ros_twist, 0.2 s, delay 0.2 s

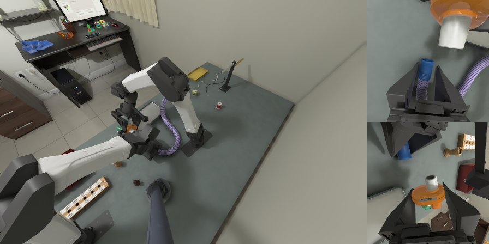R 322 -58 73, -16 59 -79, -19 76 62, 67. L 243 -83 21, 30 -24 -92, 16 -94 30, 44. Camera -107 -47 633, 42 -37 -83, -66 -75 0

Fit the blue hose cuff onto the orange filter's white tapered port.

right_twist: {linear: {x: 0.000, y: 0.000, z: 0.000}, angular: {x: 0.00, y: 0.00, z: 0.00}}
right_gripper: {position: 0.062}
left_twist: {linear: {x: 0.000, y: 0.001, z: -0.003}, angular: {x: -0.01, y: -0.02, z: 0.00}}
left_gripper: {position: 0.024}
